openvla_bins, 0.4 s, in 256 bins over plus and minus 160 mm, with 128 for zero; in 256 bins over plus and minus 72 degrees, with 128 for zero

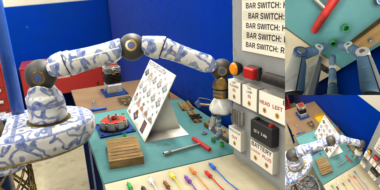R 298 149 1198, 8 96 28, 85 -21 49, 27, tips 0 -22 147, 19 11 147, -19 11 147. Base. Camera 1355, -9 -96 -28

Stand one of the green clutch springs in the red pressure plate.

128 136 133 128 128 128 49 128 128 128 128 128 128 128 128 128 128 128 128
